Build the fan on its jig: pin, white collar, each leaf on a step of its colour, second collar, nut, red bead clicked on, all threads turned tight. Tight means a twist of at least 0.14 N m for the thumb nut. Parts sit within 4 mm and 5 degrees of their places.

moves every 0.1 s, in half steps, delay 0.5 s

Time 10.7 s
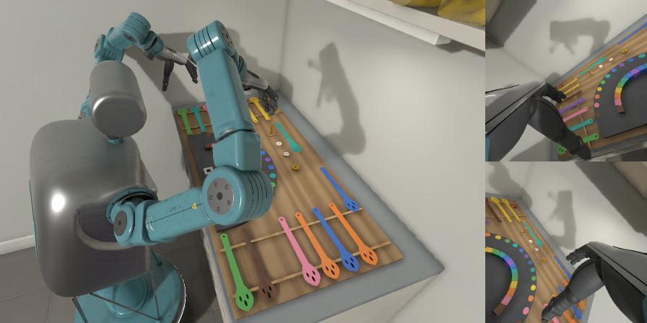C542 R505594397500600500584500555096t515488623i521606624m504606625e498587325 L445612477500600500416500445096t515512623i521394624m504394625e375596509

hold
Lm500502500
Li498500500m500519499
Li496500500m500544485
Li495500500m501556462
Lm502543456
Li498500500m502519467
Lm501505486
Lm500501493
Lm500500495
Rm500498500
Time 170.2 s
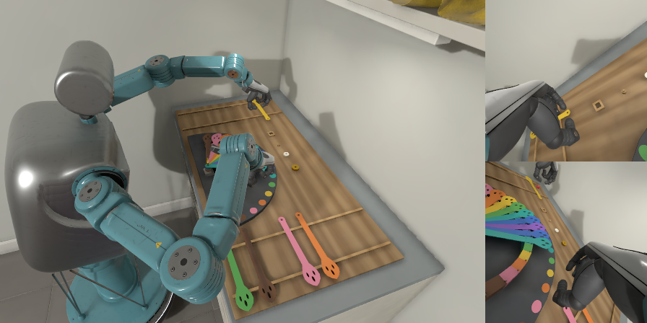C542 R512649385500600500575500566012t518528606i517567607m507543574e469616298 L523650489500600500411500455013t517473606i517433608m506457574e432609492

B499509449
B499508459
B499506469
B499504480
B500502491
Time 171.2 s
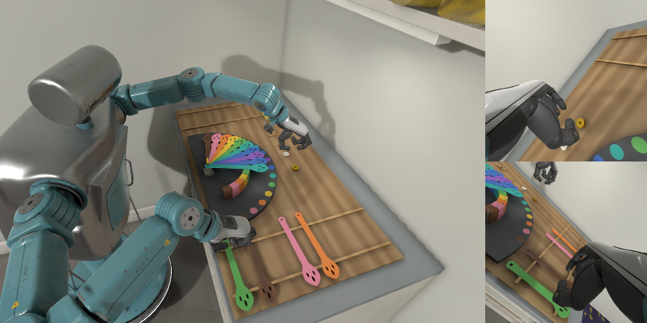C542 R494650337500600500595500531012t518528606i517567607m507543574e424616274 L544650428500600500400500493013t517473606i517433608m506457574e459609468

R502526501 L495506528500498500500
R502546501 L491510550500496500500
R502564501 L487514570500496500500
R501574503 L483516590500494500500
R503570503 L481518602500494500500e474504587
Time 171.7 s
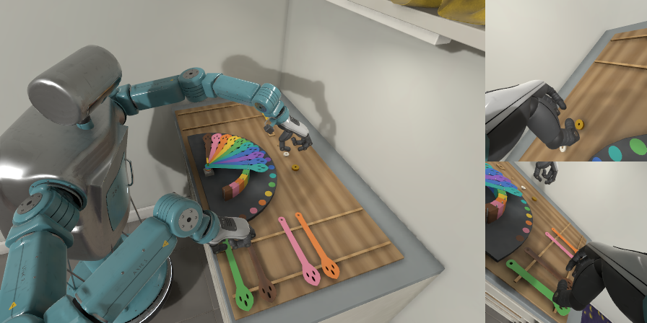C542 R494650337500600500595500531012t518528606i517567607m507543574e425616274 L544650428500600500400500494013t517473606i517433608m506457574e459609469

R502554501 L481520608500494500500e469504584
R502534501 L481520608499492502500e465508577
R500516500 L479520608499492502500e463512571
L479520608500494500500e460510568
L481520608502494501500e461514560
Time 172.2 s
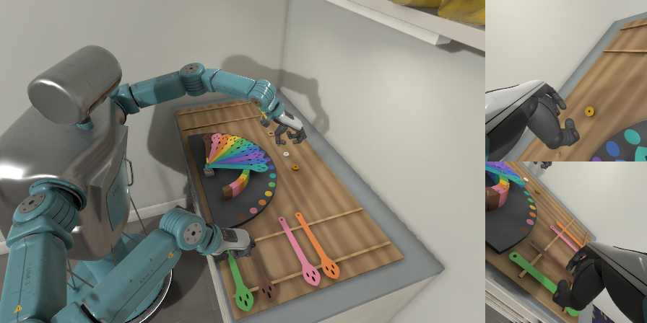C542 R495665337500600500595500531012t518528606i517567607m507543574e425621274 L541653446500600500401500490013t517473606i517433608m506457574e455611488

L481518607500492500500e461514554
L479520606500492500500
L479520608500494500500
L481520608500494500500
L481520608500492500500
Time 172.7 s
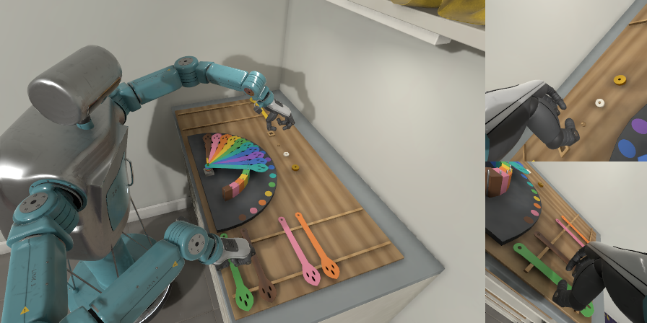C542 R495671337500600500595500531012t518528606i517567607m507543574e424622274 L536658472500600500401500484013t517473606i517433608m506457574e447613504

L479520606502492501500
L479520606502494501500e471510525
L481518607500494500500e475506520
L481518607500492500500e479508515
L481518596500494500500
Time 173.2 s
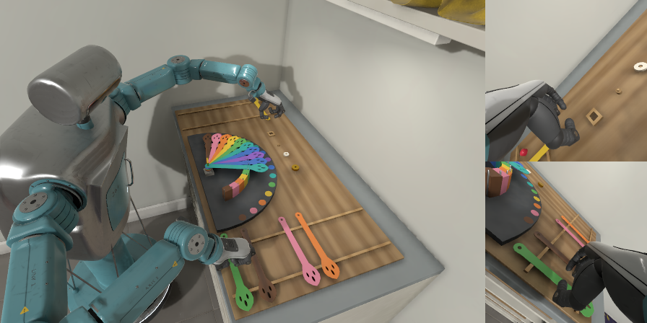C542 R495671337500600500595500531012t518528606i517567607m507543574e424622274 L531663501500600500403500478013t517473606i517433608m506457574e437617517

L485514580500496500500
L490510558500496500500
L494506536
L497504518
hold
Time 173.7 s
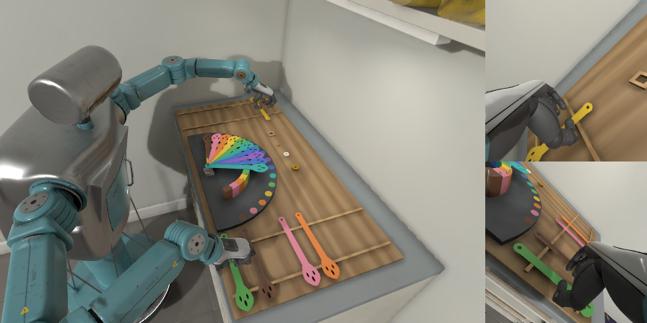C542 R495671337500600500595500531012t518528606i517567607m507543574e424622274 L525669532500600500404500471013t517472606i517433608m506457574e429621524

hold
hold
hold
R500508500
R500516500
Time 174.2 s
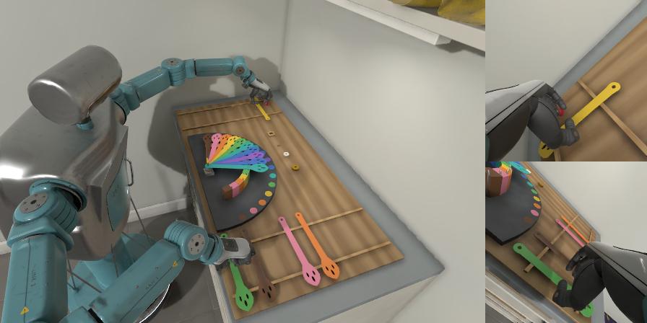C542 R495671337500600500595500531012t518528606i517567607m507543574e424622274 L523671544500600500405500469013t517473606i517433608m506457574e428623524

R501524498
R501528498
R501522498500498500500
R500516500
hold
hold
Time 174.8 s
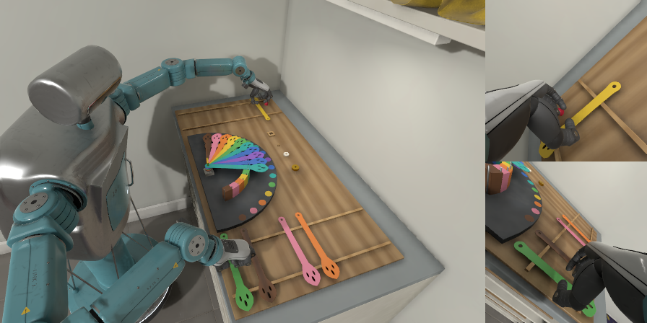C542 R495673337500600500595500531012t518528606i517567607m507543574e425623274 L523671544500600500405500469013t517473606i517433608m506457574e428623524

hold
Rt500505500i500495500
hold
hold
Ri501495500
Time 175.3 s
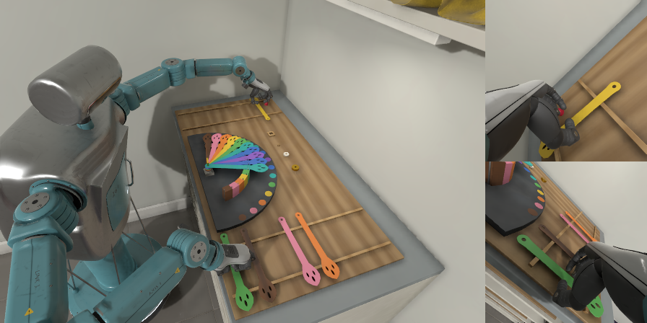C542 R495677337500600500595500532012t518528606i517567607m507543574e425624274 L523671544500600500405500469013t517472606i517433608m506457574e428623524

Rt500499500i500499500
Rt500498499m500500499
Ri500500499m500500498
Rt500501499i500498499m500500497
hold
Rm500500498
hold
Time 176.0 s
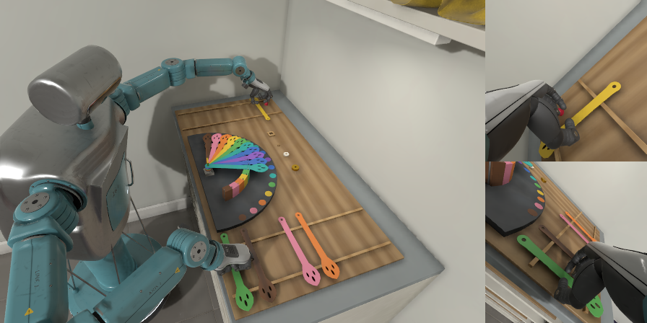C542 R495677337500600500595500532006t518531607i518562608m507543574e425624274 L523671544500600500405500469013t517473606i517433608m506457574e428623524

R500494500
R500484500
R501466503
R501446509500498500500
R500434528500490500500e514472508
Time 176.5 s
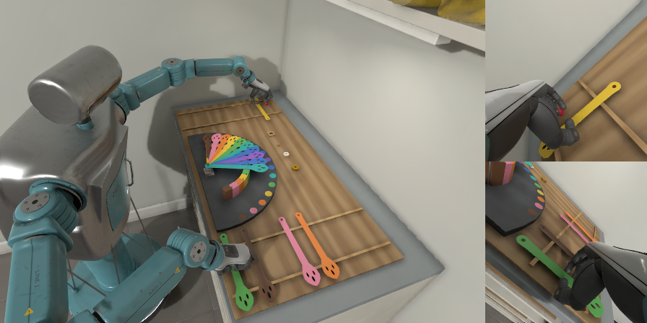C542 R495677337500600500595500532006t518531606i518561607m507543571e425624274 L523671544500600500405500469013t517473606i517433608m506457574e428623524

R499434556500480500500
R501440580500474500500
R501448591500470500500
R500456597500468500500
R499466599502466501500e559474551
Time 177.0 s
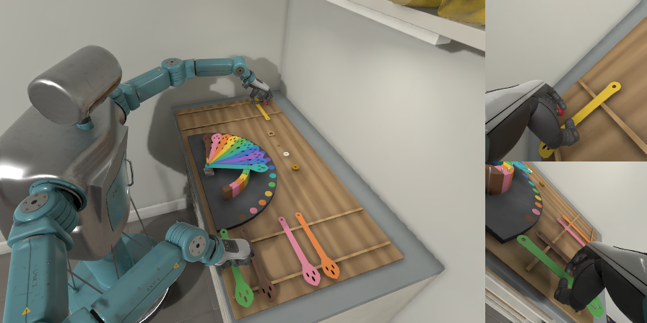C542 R495670338500600500594500533006t518531606i518561608m507543571e425623274 L523671543500600500405500469013t517472606i517433608m506457574e428623524

R501478601502466501500e559478558
R500490603500464500500e559488562
R499496605501464498500e557492568
R499502605502464501500e554496571
R501502606502464501500e550496576
